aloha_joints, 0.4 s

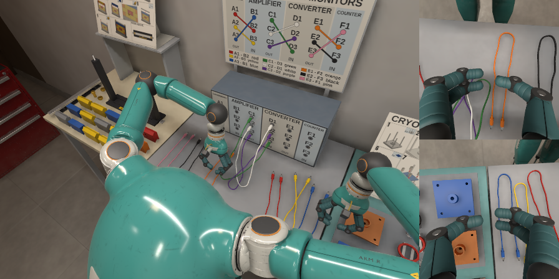R joints 93 112 -68 127 118 -90 -51, 305 -363 108, -32 8 -94, 4 100 7, 18, tips 0 -18 129, 12 17 131, -12 17 131. L joints 116 57 -79 126 113 -78 3, 308 61 87, -32 -7 -94, -3 100 -7, 18, tips 0 18 129, 12 -17 131, -12 -17 131. Torso joints 375. Base. Camera -117 -289 868, 52 43 -74, 55 -83 -10
[2.016, 0.998, -1.374, 2.207, 1.980, -1.367, 0.047, 0.14, 0.000, 0.018, 0.129, 0.012, -0.017, 0.131, -0.012, -0.017, 0.131, 1.621, 1.957, -1.188, 2.218, 2.063, -1.573, -0.898, 0.14, 0.000, -0.018, 0.129, 0.012, 0.017, 0.131, -0.012, 0.017, 0.131, 0.375, 0.000, 0.000, 0.000]

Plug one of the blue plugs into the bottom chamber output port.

[2.128, 0.731, -1.361, 1.969, 1.919, -1.404, 0.117, 0.14, 0.000, 0.018, 0.130, 0.012, -0.017, 0.131, -0.012, -0.017, 0.131, 1.617, 1.948, -1.168, 2.148, 1.989, -1.522, -0.934, 0.14, 0.000, -0.018, 0.129, 0.012, 0.017, 0.131, -0.012, 0.017, 0.130, 0.375, 0.000, 0.000, 0.000]
